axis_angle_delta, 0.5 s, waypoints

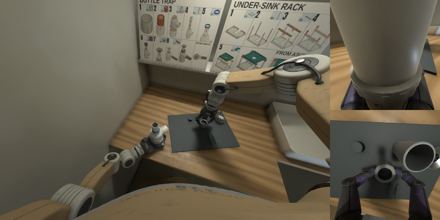R 441 -298 51, 0 0 -100, -4 -100 0, 41, tips 0 -29 145, 0 28 146. L 399 -38 26, 50 -86 -7, -86 -50 0, 1, tips 0 14 140, 0 -4 140. Base. Camera 94 -10 638, 63 -8 -77, -12 -99 0

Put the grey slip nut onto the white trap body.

right position: -1.9 8.4 7.5; rotation: -0.02 0.04 1.00 6.7; gripper: 2.6; thumb: 0.0 3.1 -1.3; index: 0.0 -4.4 -2.2
left position: 0.0 0.0 0.0; gripper: 0.0; thumb: 0.0 -2.0 -1.1; index: 0.0 1.5 -0.6
base: 0.0 0.0 0.0
